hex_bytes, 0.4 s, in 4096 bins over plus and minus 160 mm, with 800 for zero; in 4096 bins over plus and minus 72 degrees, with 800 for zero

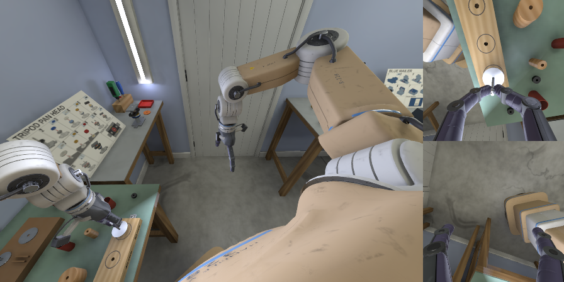R 56 457 394, 0 100 0, 37 0 -93, 126, tips 0 -74 146, 0 74 147. L -317 502 147, 2 100 -1, -99 2 17, 1, tips 0 8 146, 0 -10 146. Base. Camera 615, 0 69 73, 100 0 0

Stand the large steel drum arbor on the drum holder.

8008008008008008000008008008008008008007FC7FB83F7FF80E94AFF3800800800800800800800800800
